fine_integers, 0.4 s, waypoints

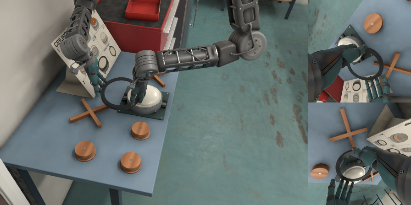R 297 -2 147, -50 70 -51, -10 -63 -77, 41, tips 68 88 87, 33 138 102, 6 149 108, -22 140 103. L 278 46 145, 16 -85 -50, 53 -35 77, 41, tips 69 -88 86, 33 -139 102, 6 -148 107, -22 -139 103. Base. Camera 826 619 825, -57 -44 -69, -64 77 5
29723,-189,14689,-21700,-1717,6340,4075,6840,8768,8685,3336,13793,10207,611,14893,10763,-2158,13964,10324,27846,4631,14535,19841,6875,-1731,4108,6858,-8758,8638,3324,-13889,10155,612,-14844,10742,-2185,-13923,10290,0,0,0

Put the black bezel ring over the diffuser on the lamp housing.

22045,4200,14664,-21664,-1722,6374,3933,6855,8748,8698,3295,13787,10301,511,14982,10570,-2156,13891,10293,20119,9022,14460,19818,6862,-1760,4043,6882,-8745,8636,3326,-13734,10310,569,-14812,10775,-2171,-13951,10366,1,3,0
